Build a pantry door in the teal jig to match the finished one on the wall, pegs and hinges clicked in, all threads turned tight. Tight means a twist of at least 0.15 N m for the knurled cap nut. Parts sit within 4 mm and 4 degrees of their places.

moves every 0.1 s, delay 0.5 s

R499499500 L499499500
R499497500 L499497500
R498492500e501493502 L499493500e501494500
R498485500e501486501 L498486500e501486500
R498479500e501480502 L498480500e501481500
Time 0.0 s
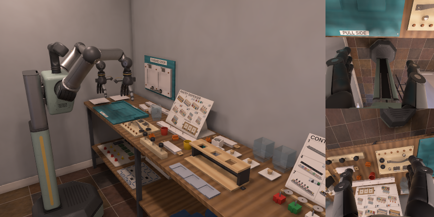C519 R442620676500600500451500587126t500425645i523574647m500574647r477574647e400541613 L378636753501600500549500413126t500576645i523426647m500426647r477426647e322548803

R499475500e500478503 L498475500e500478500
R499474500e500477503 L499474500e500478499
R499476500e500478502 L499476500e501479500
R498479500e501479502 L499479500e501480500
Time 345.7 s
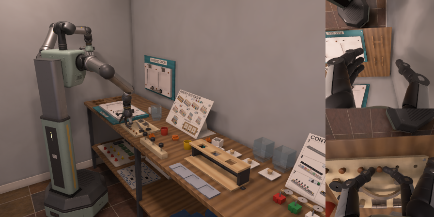C519 R434691708501600500442501582016t500480645i523603629m500514646r477603629e411573654 L320585887500600500456500590076t500548645i523454647m500454646r477454647e261509838

Rt500508497i500495505m500486494r500494505
R498499501t500509497i500494505m500485494r500494505
R498491500i500493506m500487494r500494505
R499481500i500494505r500494505
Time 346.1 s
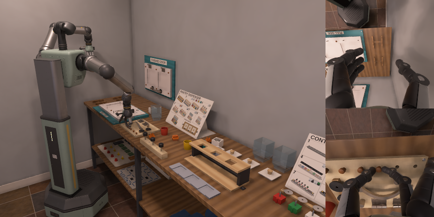C519 R434691708501600499442501582012t500482645i523603629m500512647r477603629e411573654 L320585887500600500456500590076t500548645i523454647m500454646r477454647e261509838

R498473502i500494505r500493505e493491494
R496471507i500494505r500493504e496493497
R492478519r500493504
R489489533i500497502r500493504
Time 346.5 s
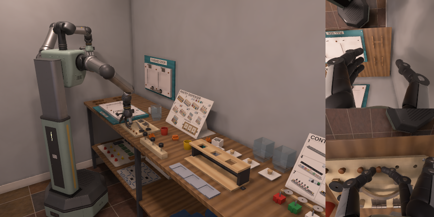C519 R433691709500600500442500582009t500483644i523598633m500510646r477597633e411572654 L320585887500600500456500590076t500548645i523454647m500454646r477454647e261509838

R488496544r500493504
R486498550500500501500r500493504e545509536
R485499552i500501499r500494503e547510543
R484499551e546507550
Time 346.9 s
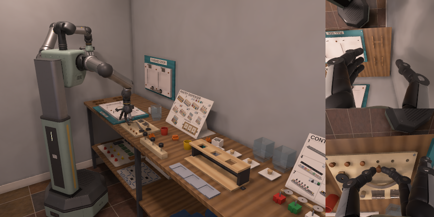C519 R432680711500600500443500582009t500483644i523591638m500510646r477589639e410569653 L320585887500600500456500590076t500548645i523454647m500454646r477454647e261509838

R484498549e542505555
R484498550
R484498551
R485499550
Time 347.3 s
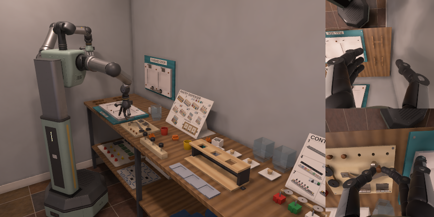C519 R428679728500600500442500582009t500483644i523587641m500510646r477583643e423571663 L320585887500600500456500590076t500548645i523454647m500454646r477454647e261509838

R485499551
R484499550
R484498550
R484498550
